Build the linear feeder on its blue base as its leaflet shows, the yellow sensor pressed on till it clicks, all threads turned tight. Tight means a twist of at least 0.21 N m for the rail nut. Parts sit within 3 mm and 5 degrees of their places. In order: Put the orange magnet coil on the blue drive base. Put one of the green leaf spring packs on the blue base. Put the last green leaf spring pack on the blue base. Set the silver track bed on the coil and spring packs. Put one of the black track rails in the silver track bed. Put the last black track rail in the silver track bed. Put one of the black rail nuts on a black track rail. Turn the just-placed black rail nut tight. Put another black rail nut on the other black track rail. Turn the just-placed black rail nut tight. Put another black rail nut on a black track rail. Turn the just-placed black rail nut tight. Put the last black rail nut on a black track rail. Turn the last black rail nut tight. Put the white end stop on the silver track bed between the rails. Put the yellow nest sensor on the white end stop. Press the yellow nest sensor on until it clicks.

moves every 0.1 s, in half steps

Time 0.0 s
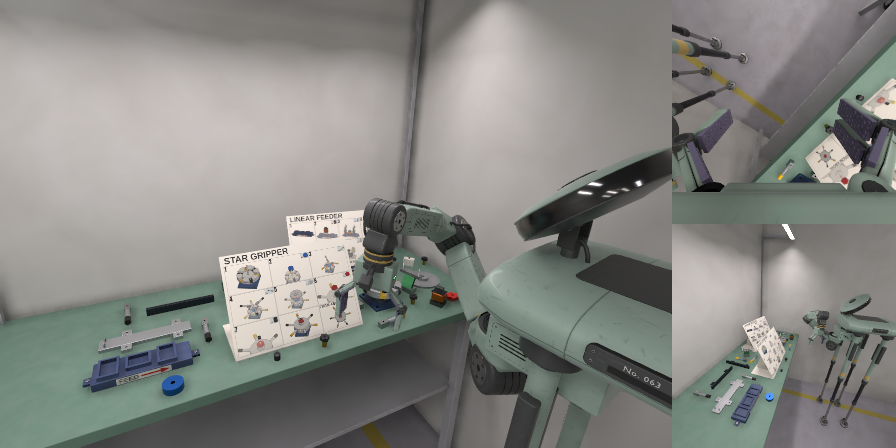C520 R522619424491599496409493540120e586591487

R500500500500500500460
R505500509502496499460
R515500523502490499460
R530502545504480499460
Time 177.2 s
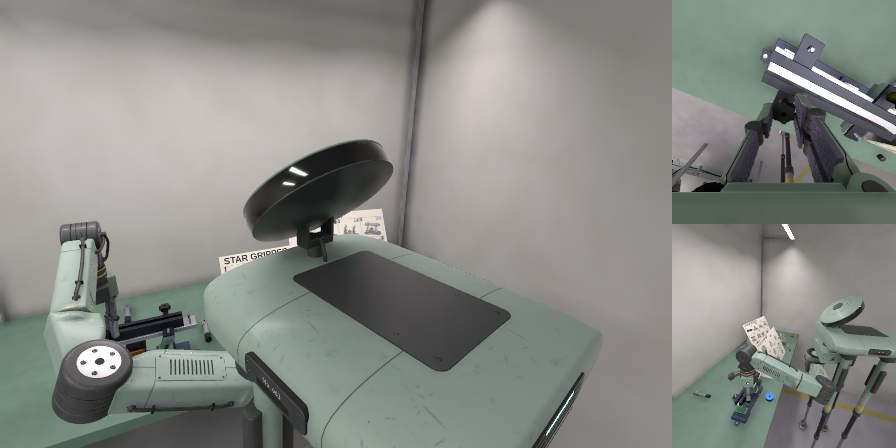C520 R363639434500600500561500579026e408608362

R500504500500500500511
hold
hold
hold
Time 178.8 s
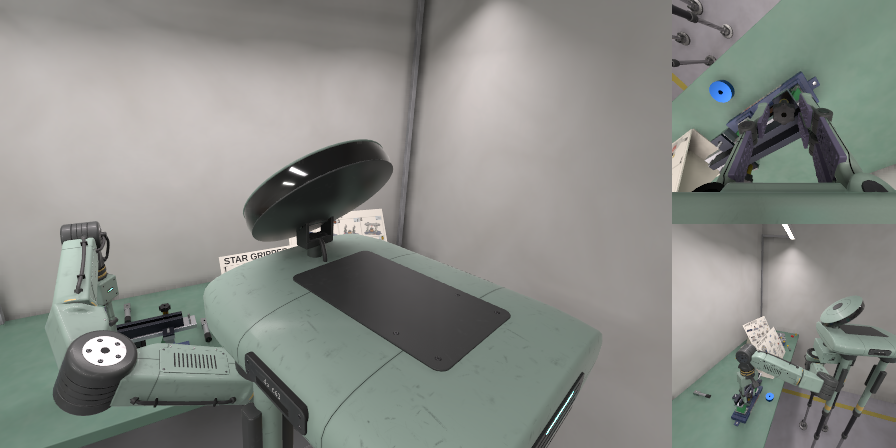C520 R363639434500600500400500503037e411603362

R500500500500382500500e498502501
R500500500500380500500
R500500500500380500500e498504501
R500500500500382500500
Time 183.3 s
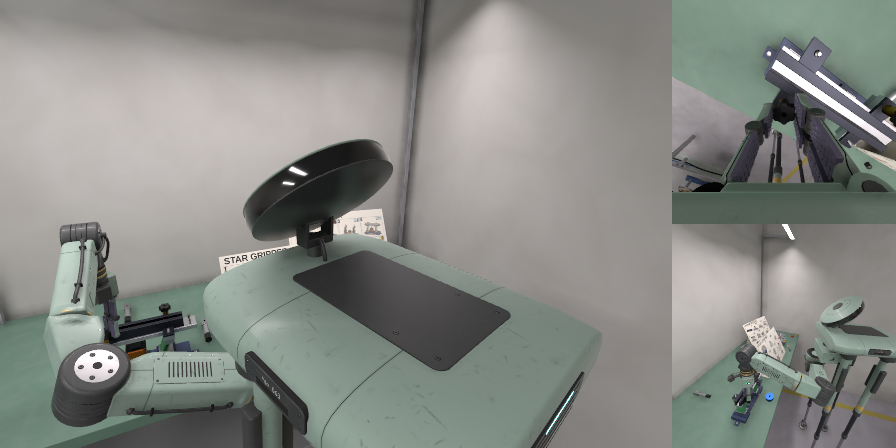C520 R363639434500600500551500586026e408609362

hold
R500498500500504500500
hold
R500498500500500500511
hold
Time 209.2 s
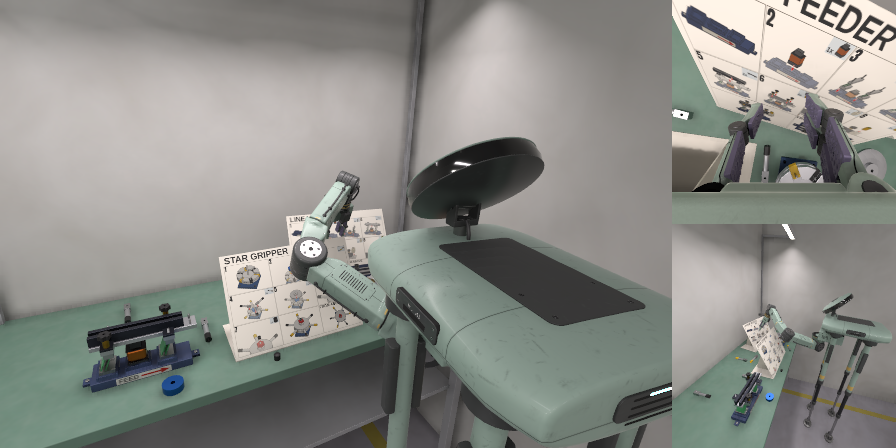C520 R506625578483590540579488560053e485605474

R500500500 B494468468
B494471472
B495476477
B496480481
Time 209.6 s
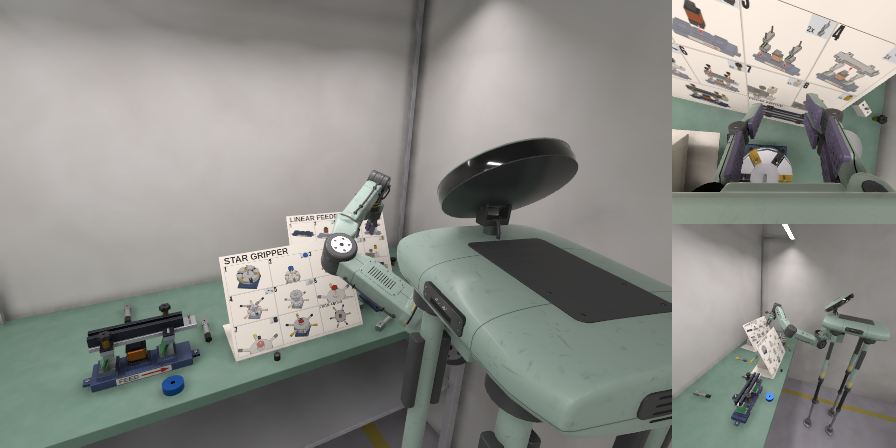C520 R534625584487590541584488554053e505606482

B497486486
B498491490
B500496495
hold
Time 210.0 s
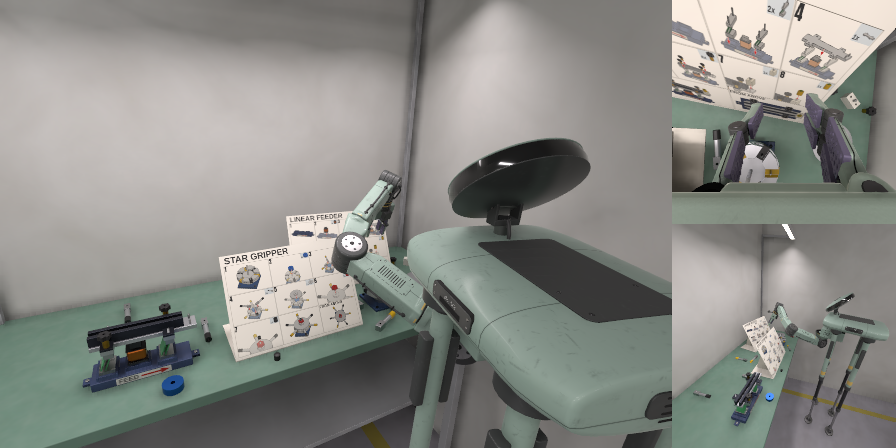C520 R542625586488590542585488551053e513605485

hold
hold
hold
hold
hold
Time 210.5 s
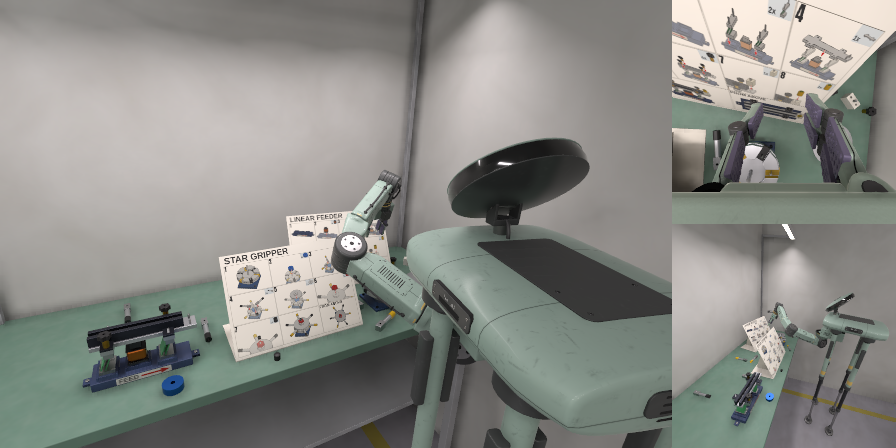C520 R542625586488590542585487551053e513606485

R507504508
R518510520
R540518530501502498500
R560526534501504498500
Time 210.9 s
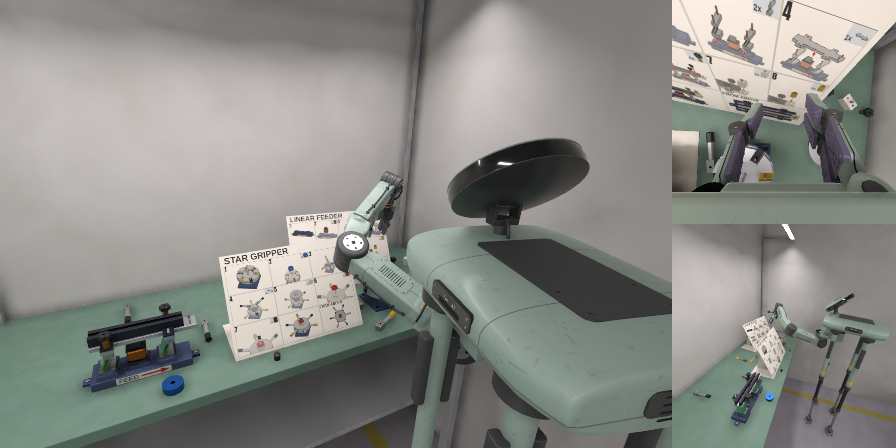C520 R546627589489590542585487551053e515607489

R579532533503504495500e524510539
R591534532504506493500e526510540
R594536535502506493500e532514545
R590540542501504496500e541516553
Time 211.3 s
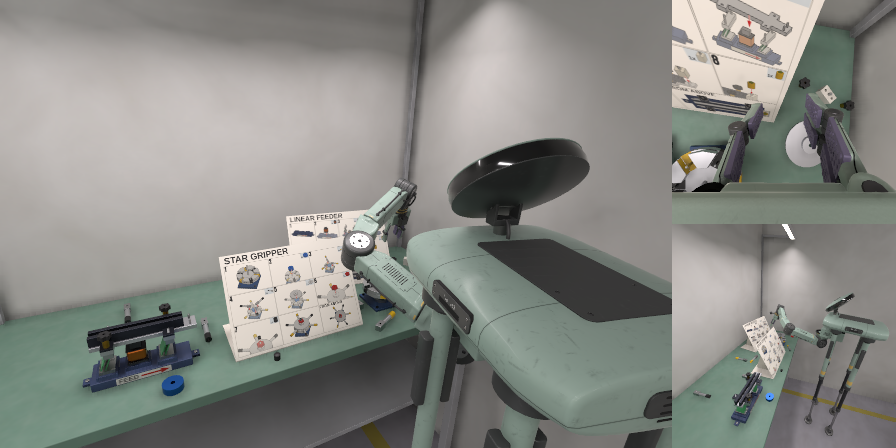C520 R564634596494590544586483548053e521609498

R575546555498502501500e550516556
R555550565495502506500e562516561
R532556574491500511500e576516565
R513558580490498515500e584518565
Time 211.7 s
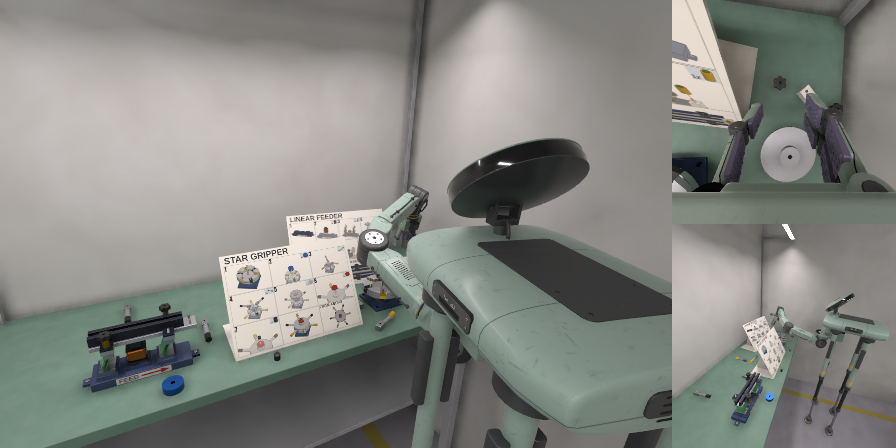C520 R576645610491591540587488548053e534612512

R496556578490498515500e584524559
R485550569491498513500e579522548
R481536549494500508500
R484520532497500505500
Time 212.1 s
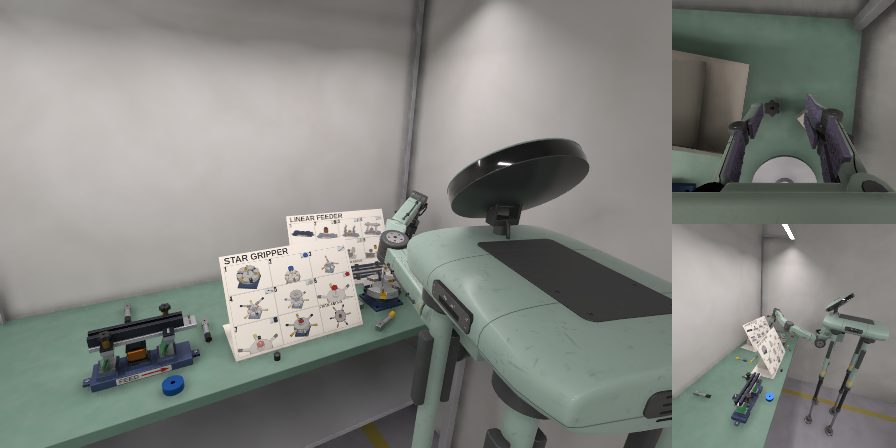C520 R575655623483593533587499549053e551617522

R490508515
hold
R498500501
hold
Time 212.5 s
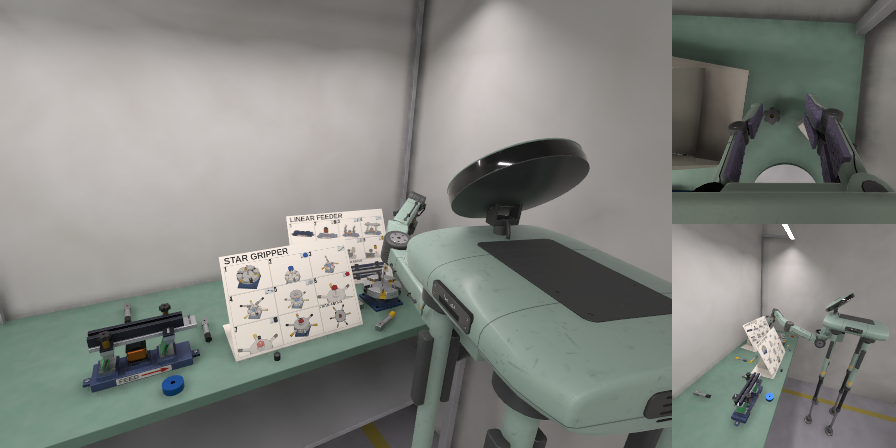C520 R574657626482593532587500549053e553618523

hold
hold
hold
R497506497500500500490
R493512492
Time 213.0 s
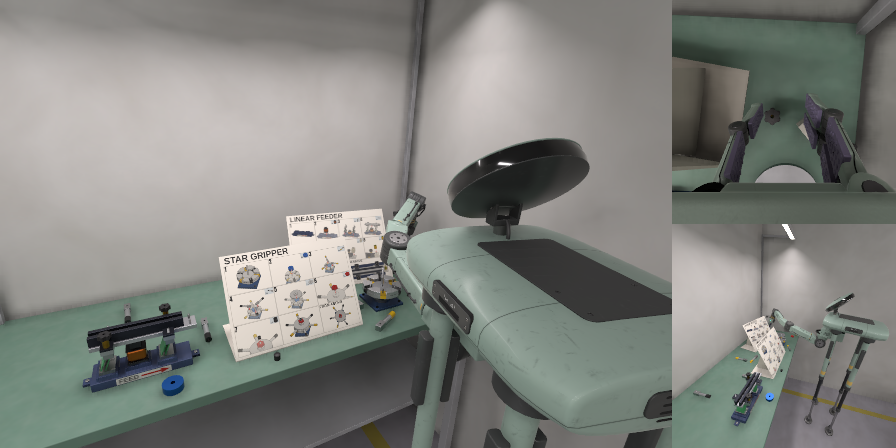C520 R574657626482593533587500549053e553618523

R490524486
R487532483500500500491
R489540483
R491542484
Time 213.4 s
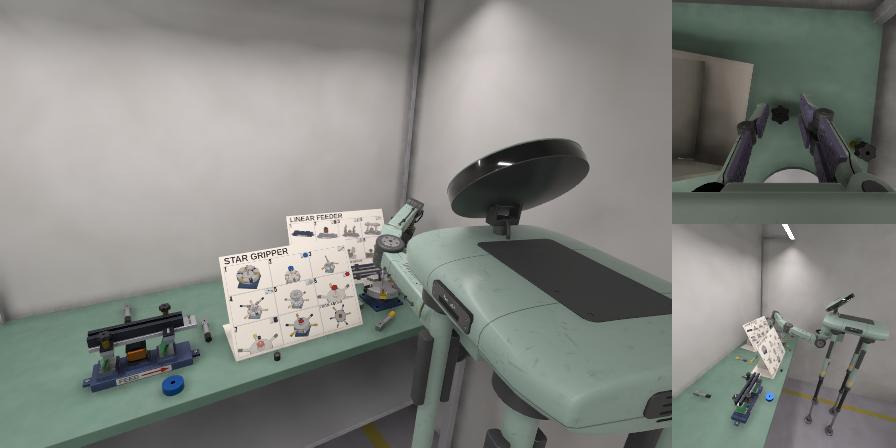C520 R571662623482593533587500549039e546621521

R497538488
R500528494
R501518496
R501510498
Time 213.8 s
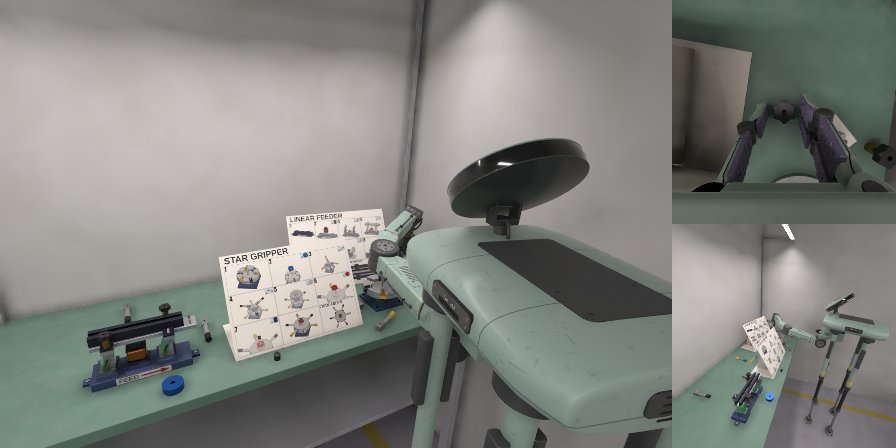C520 R571669621482593533587500549039e543624520

R500504500
Re502492499
hold
hold
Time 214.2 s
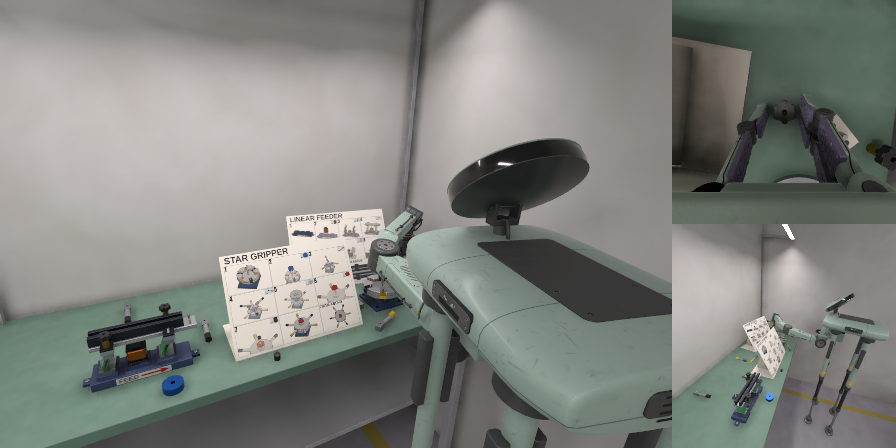C520 R571670621482593533587500549039e543623520

R500500500500498500461
hold
hold
hold
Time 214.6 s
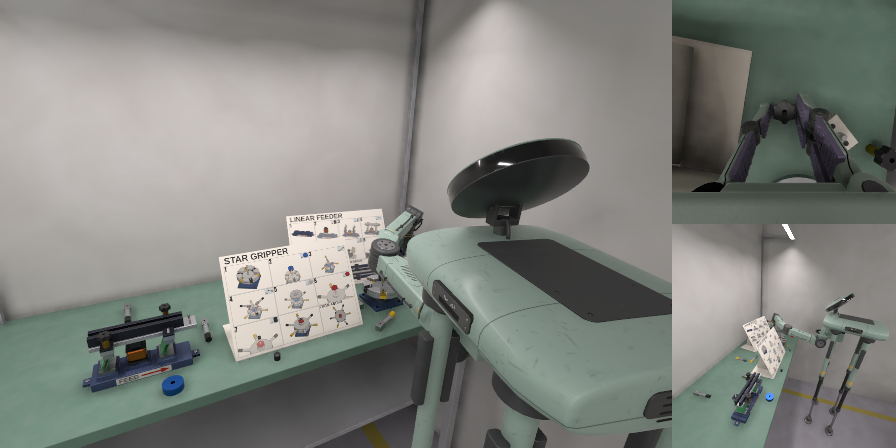C520 R571670621481593533587500550028e543623520

hold
hold
hold
hold
